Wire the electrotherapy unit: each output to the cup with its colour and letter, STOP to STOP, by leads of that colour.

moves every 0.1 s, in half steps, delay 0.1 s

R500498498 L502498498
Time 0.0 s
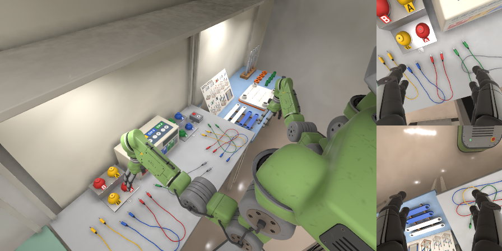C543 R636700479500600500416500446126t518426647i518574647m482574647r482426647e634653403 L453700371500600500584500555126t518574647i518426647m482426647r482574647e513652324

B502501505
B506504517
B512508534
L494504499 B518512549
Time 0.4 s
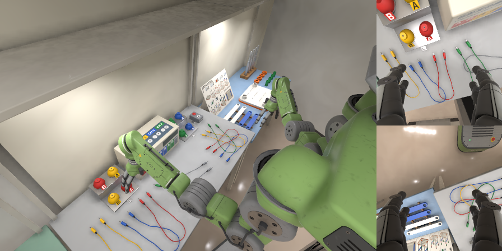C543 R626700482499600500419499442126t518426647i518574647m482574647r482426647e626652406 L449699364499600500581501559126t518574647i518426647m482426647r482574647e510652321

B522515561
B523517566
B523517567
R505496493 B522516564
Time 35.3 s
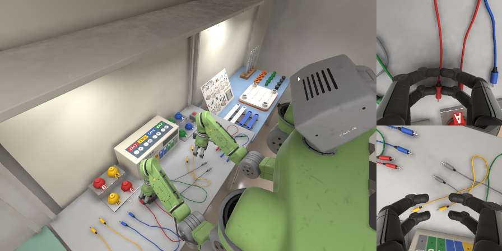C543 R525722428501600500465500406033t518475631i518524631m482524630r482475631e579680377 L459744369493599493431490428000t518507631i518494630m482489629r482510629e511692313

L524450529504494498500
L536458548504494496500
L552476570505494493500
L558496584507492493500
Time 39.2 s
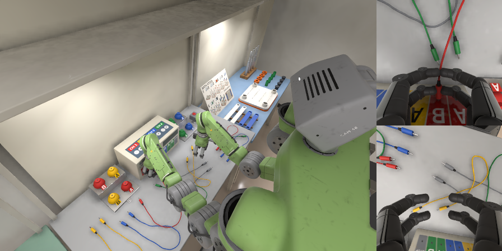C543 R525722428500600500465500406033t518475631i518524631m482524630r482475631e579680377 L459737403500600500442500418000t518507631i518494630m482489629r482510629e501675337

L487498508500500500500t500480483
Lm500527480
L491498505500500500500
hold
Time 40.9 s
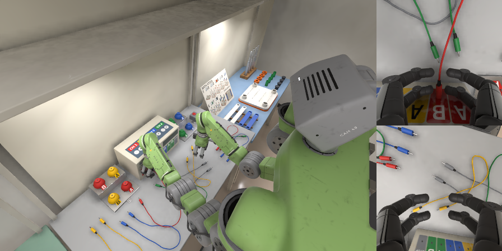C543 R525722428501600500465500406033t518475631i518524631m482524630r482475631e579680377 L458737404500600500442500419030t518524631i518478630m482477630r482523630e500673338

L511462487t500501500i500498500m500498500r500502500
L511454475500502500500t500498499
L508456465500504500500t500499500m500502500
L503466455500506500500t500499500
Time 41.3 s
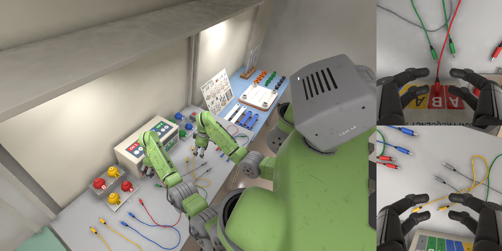C543 R525722428500600500465500406033t518475631i518524631m482524630r482475631e579680377 L460728399499600501441500419033t518525630i518475630m482475630r482525631e502675335

L496478446500510500500
L488492427498516498500
L479504406498520498500
L473518388498524500500
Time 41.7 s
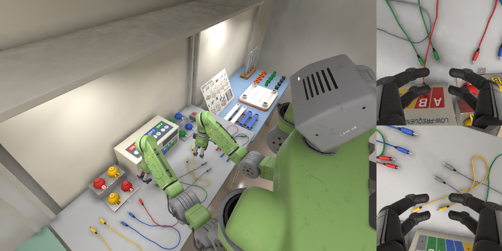C543 R525722428501600500465500406033t518475631i518524631m482524630r482475631e579680377 L457726384500600501433500426033t518524631i518475630m482476630r482525630e503680324

L470530381498524500500
L471540393500520498500
L476548412498516498500
L486546447498510500500
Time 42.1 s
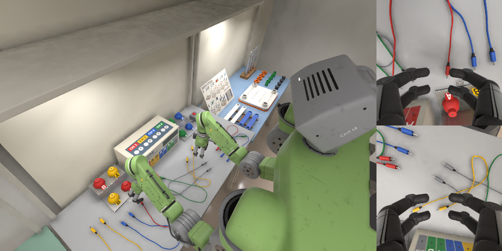C543 R525722428500600500465500406033t518475631i518524631m482524630r482475631e579680377 L451733364500600501423501436033t518524631i518475630m482476630r482525630e506687313

L493536479
L499522494
L502512496
L502504498
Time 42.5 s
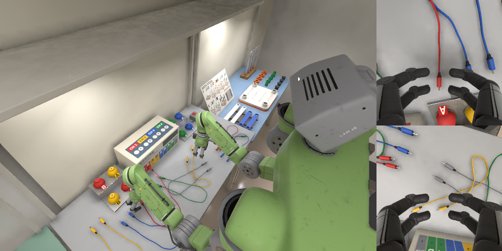C543 R525722428501600500465500406033t518475631i518524631m482524630r482475631e579680377 L450740359500600500421500439033t518524631i518475630m482476630r482525630e507691309

hold
hold
hold
L502520498500498500500t500496500i500505500m500505500r500495500
L502540498
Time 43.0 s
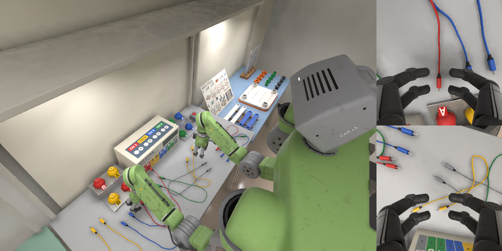C543 R525722428501600500465500406033t518475631i518524631m482524630r482475631e579680377 L450740359500600500421500439033t518524631i518475630m482476630r482525630e507692308

L502540498500498500500t500496500m500505500r500495500
L502528500t500497500i500505500m500505500r500495500
L502514500i500504500m500505500r500495500
Lt500498500i500504500r500495500
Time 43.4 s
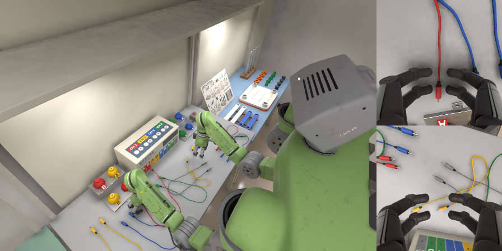C543 R525722428501600500465500406033t518475631i518524631m482524630r482475631e579680377 L450748359500600500422500438022t518519630i518481630m482482630r482519630e508693308

Lt500497501i500504501m500504501r500496501
Li500504501m500504501r500496501
Lt500496501i500504501m500504501r500496501
Lt500496500i500505500m500505500r500495500
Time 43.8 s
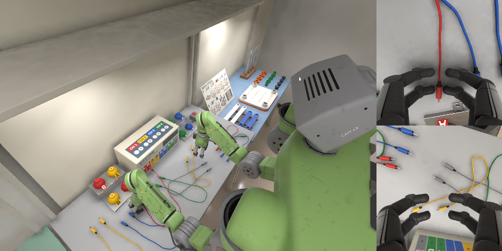C543 R525722428500600500465500406033t518475631i518524631m482524630r482475631e579680377 L450748359500600500422500438015t518517630i518485630m482486630r482514630e507693308

Lt500496500i500505500m500502500r500495500
Lt500496500i500505500m500499500r500501500
Lt500496500i500505500r500501500
Lt500496500i500505500
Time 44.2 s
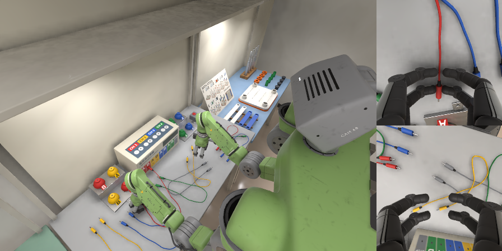C543 R525722428501600500465500406033t518475631i518524631m482524630r482475631e579680377 L450748359500600500422500438005t518512630i518491630m482488631r482512631e508693308

Lt500496500i500504500
Lt500496500i500504500
Li500505500
Lt500496500
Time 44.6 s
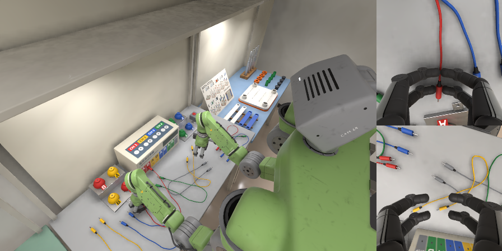C543 R525722428501600500465500406033t518475631i518524631m482524630r482475631e579680377 L450748359500600500422500438000t518508631i518494631m482487630r482513630e507693308

L502502496t500494495i500511493m500511494r500489494
L502486496t500486489i500521483m500522485r500478485
L500464498504496498500t500480484i500529474m500529477r500471477
L493448505513482494500r500473479
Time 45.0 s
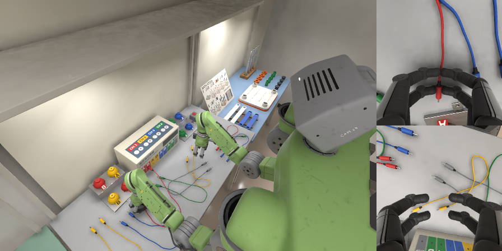C543 R525722428501600500465500406033t518475631i518524631m482524630r482475631e579680377 L450746359500600500422500437000t518508630i518495630m482489629r482510629e507692308

L489446505523466489500m500527480
L481450508531456486500r500473480
L473452513534450484500
L466456518540444479500
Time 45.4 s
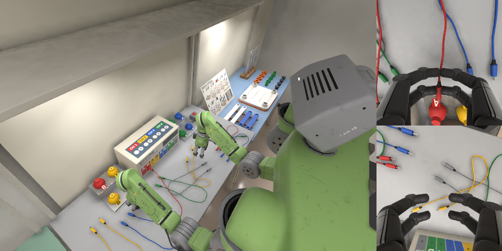C543 R525722428501600500465500406033t518475631i518524631m482524630r482475631e579680377 L447735361506598519442519421000t519507630i518494630m482490629r482510628e504689305

L458456521543438475500
L454458519545436471500m500527480
L454460519547436470500
L454462519547436468500
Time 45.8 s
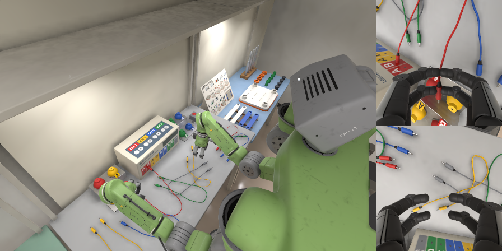C543 R525722428501600500465500406033t518475631i518524631m482524630r482475631e579680377 L439726366508587548481548415000t519507630i518494630m482490629r482510629e501688302

L452464520549438468500
L450464520548442466500
L450464518550444462500
L446462516552444460500
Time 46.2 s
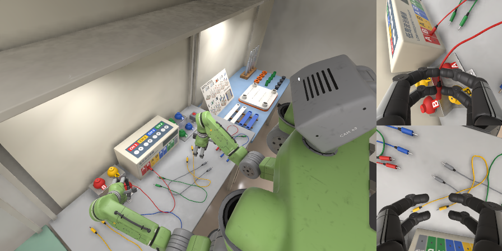C543 R525722428501600500465500406033t518475631i518524631m482524630r482475631e579680377 L426717372496561579538574445000t519507630i518494630m482490629r482510629e500690296

L443462515551446458500
L443462515551452456500
L441462515553454454500
L439462513555456451500
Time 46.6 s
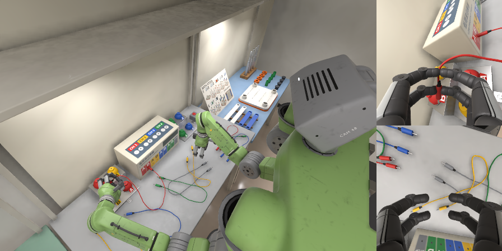C543 R525722428501600500465500406033t518475631i518524631m482524630r482475631e579680377 L414709375481535592571570488000t519507630i518494630m482490629r482510629e500691295

L435462514555460449500
L432466518551464450500
L432472520549468450500
L448500522541474455500
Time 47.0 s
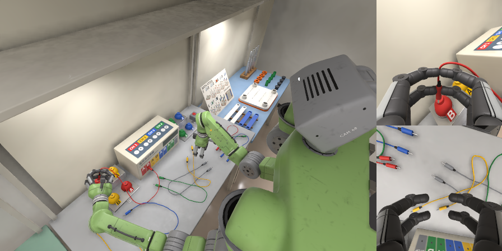C543 R525722428501600500465500406033t518475631i518524631m482524630r482475631e579680377 L397699379459507591588528538000t519507630i518494631m482490629r482510629e495689298

L469528524532480462500
L486538516518488478500
L499534508507496493500
L504524504
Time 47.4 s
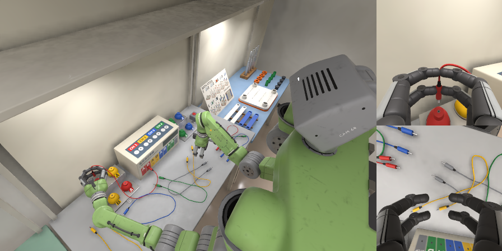C543 R525722428501600500465500406033t518475631i518524631m482524630r482475631e579680377 L390704382449500586586498551000t518507630i518494631m482490629r482510629e492689301

L504514502
L502506500
L502502500498500500500
hold
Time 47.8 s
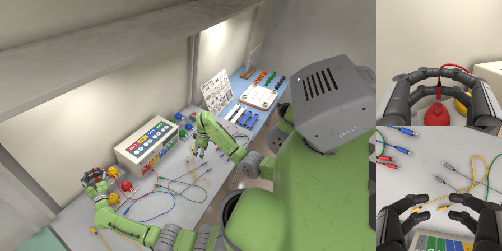C543 R525722428501600500465500406033t518475631i518524631m482524630r482475631e579680377 L390707383449500586586498551000t518507630i518494631m482490629r482510629e492689301

hold
hold
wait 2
L504498500
hold
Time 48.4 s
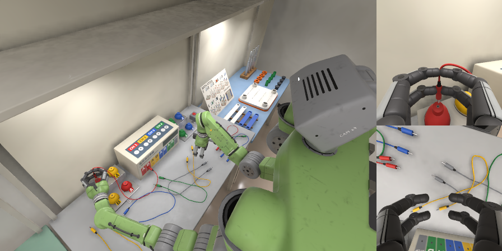C543 R525722428501600500465500406033t518475631i518524631m482524630r482475631e579680377 L390707383449500586586499551000t518507630i518494631m482490629r482510629e492689301

hold
hold
L502508500
L502518500500500502500
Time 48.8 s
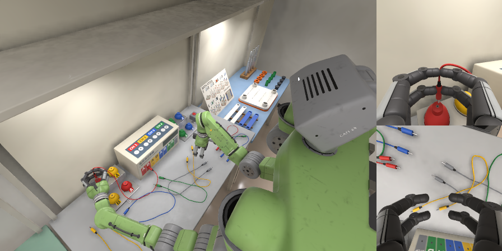C543 R525722428501600500465500406033t518475631i518524631m482524630r482475631e579680377 L390708383449500586586499551000t518507630i518494631m482490629r482510629e492689301

L502520500
L500516498
L502510498
hold
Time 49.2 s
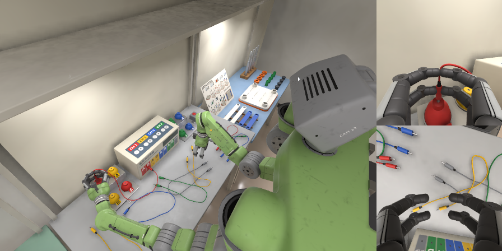C543 R525722428501600500465500406033t518475631i518524631m482524630r482475631e579680377 L390711383449500586586499551000t518507630i518494631m482490629r482510629e491689302

hold
hold
L502514500
L502528500
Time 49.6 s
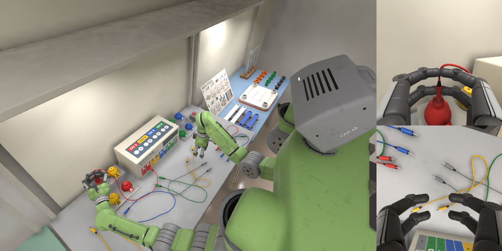C543 R525722428501600500465500406033t518475631i518524631m482524630r482475631e579680377 L390712383449500586586499551000t518507630i518494631m482490629r482510629e491689302

L504532500
L504530500
L504526500500500498500
hold
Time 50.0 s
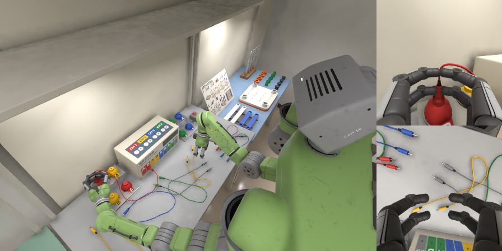C543 R526721428500600500465500406033t518475631i518524631m482524630r482475631e579680377 L390714383449498586586500551000t518507630i518494631m482490629r482510628e488688302

hold
L504510500
R498500500 L504496500
L502492500
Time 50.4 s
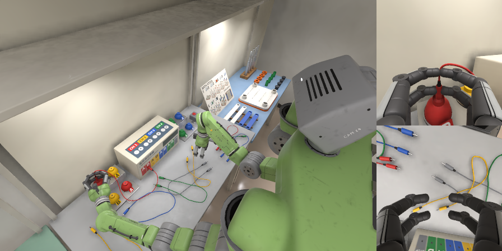C543 R525722428500600500465500406033t518475631i518524631m482524630r482475631e579680377 L390714383449499586586499551000t518507630i518494631m482490629r482510629e489689302

hold
hold
L502496500i500529475m500527481r500473481
L502500500500500500500t500490496i500519490m500518494r500483494
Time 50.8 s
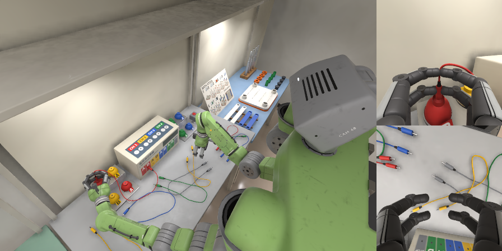C543 R525722428501600500465500406033t518475631i518524631m482524630r482475631e579680377 L390713383449500586586499551000t518507630i518494631m482490629r482510629e490689302

Lt500515513i500489511m500491513r500510513
L502498500t500533515i500463515m500467517r500533517
Lt500541513i500456513m500463514r500536514
L500498502t500530505m500468507r500531507
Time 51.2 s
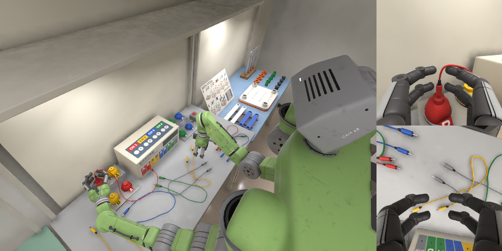C543 R525722428501600500465500406033t518475631i518524631m482524630r482475631e579680377 L390713383449500586586499551050t518535645i518468646m482466645r482534645e490689302

L505498493t500515500i500484501m500486501r500513501
L511496487i500497499m500497500
L514496480t500501499i500501500
L517496474t500498500
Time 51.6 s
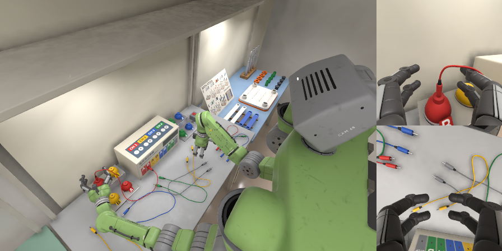C543 R525722428501600500465500406033t518475631i518524631m482524630r482475631e579680377 L391713381449500586586499551079t518549646i518453646m482453646r482547646e492691300

L519494472t500498501
L521490469t500498501
L522484465498500498500
L524478461494500497500
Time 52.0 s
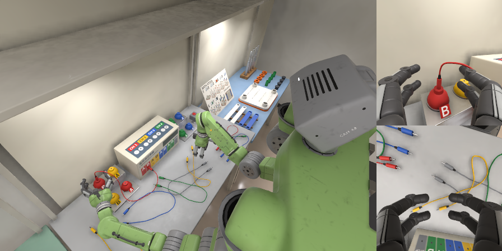C543 R525722428501600500465500406033t518475631i518524631m482524630r482475631e579680377 L395712374449501586586499551076t518546647i518454647m482453646r482547646e499694296

L525474459489500495500
L529472454487500491500
L531476454482502488500
L529480452476502487500
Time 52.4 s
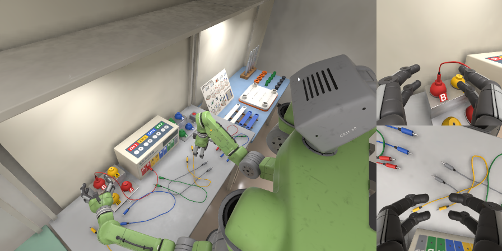C543 R525722428501600500465500406033t518475631i518524631m482524630r482475631e579680377 L400707366449511585586499551076t518546647i518454647m482453646r482547646e505694292

L529484452472500485500
L527486455472500483500
L527492455472500483500
L527496457472500483500
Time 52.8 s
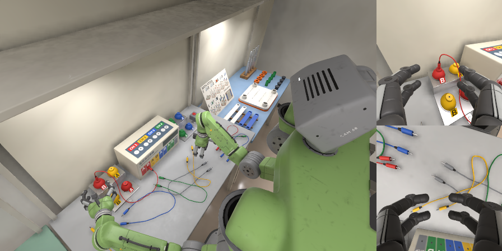C543 R525722428501600500465500406033t518475631i518524631m482524630r482475631e579680377 L406705355452533581586499551076t518546647i518454647m482453646r482547646e511692289

L524498461474502485500
L520498465478502486500
L517500474483500490500
L512500482487500491500
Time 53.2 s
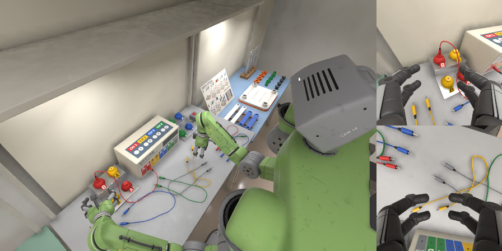C543 R525722428501600500465500406033t518475631i518524631m482524630r482475631e579680377 L411705346457553573586499552076t518546647i518454647m482453646r482547646e513688288

L507500491
hold
hold
hold
L521502492t500495497i500505496m500506496r500494496
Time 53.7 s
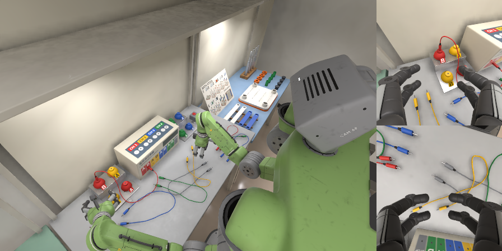C543 R525722428501600500465500406033t518475631i518524631m482524630r482475631e579680377 L412706345458556571586499552076t518546647i518454647m482453646r482547646e512688288

L540504483498500498500t500491491i500511488m500512488r500488488
L556510475488502485500t500488487i500513485m500513485r500486485
L561512473476504471500t500488487i500511488m500511488r500488488
L563514473465504462500t500491492i500510494m500510494r500490494e489478505
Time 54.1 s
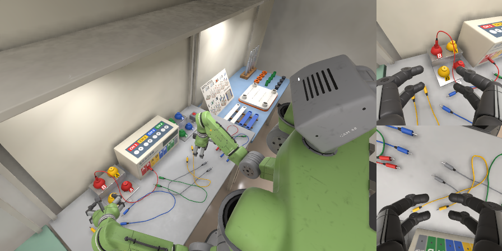C543 R525722428501600500465500406033t518475631i518524631m482524630r482475631e579680377 L421707341463563568586495551052t518535637i518466635m482467634r482533634e518686287

L562516475457504459500i500503498m500503498r500497498
L560518475453504461500i500503499m500504499r500496499
L560518475449502464500t500496499i500503499m500503499r500497499
L563518475444504470500t500504504i500506498m500505499r500495499
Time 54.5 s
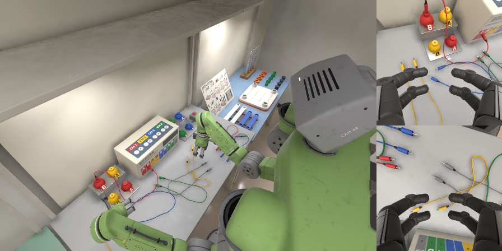C543 R525722428501600500465500406033t518475631i518524631m482524630r482475631e579680377 L433712336483585549585488552040t518528631i518472631m482472631r482527631e515682289

L565520472443506478500t500496500i500517493m500516494r500484494
L565522472448506486500t500497499i500501500m500501500r500499500
L560524475455504493500
L542524481471504497500m500493503
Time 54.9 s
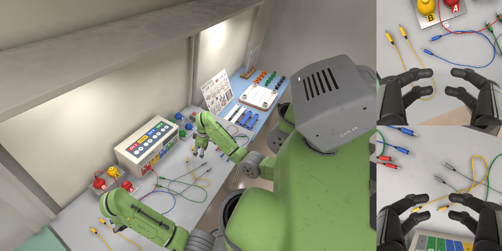C543 R525722428501600500465500406033t518475631i518524631m482524630r482475631e579680377 L446717329499599513585494553027t518526632i518483627m482483627r482517627e516675292

L525522487r500504502
L513516492498500498500
L508510497
hold
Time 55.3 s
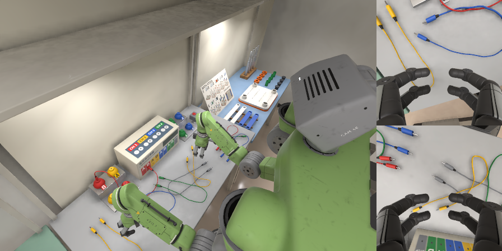C543 R525722428501600500465500406033t518475631i518524631m482524630r482475631e579680377 L453721326500600500585500552032t518524630i518476630m482476630r482524631e520676292

hold
hold
B501496500
B505486500
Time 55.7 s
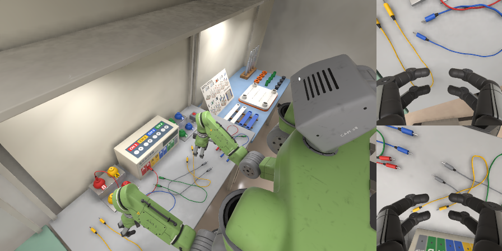C543 R525722428501600500465500406033t518475631i518524631m482524630r482475631e579680377 L453722326500600500585500552032t518524630i518476630m482476630r482524631e520676292

B511471500
L505498507 B516458500
L506498513 B518450500
B519447499
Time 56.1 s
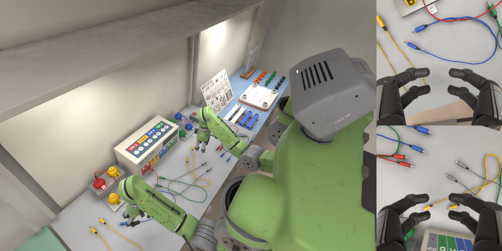C543 R530721445501600500465500406033t518475631i518524631m482524630r482475631e583680394 L458722343500600500585500552032t518524630i518476630m482476630r482524631e524676309

B518450499
L501500492500500500500 B515459500
L499500488 B510472500
B505487500
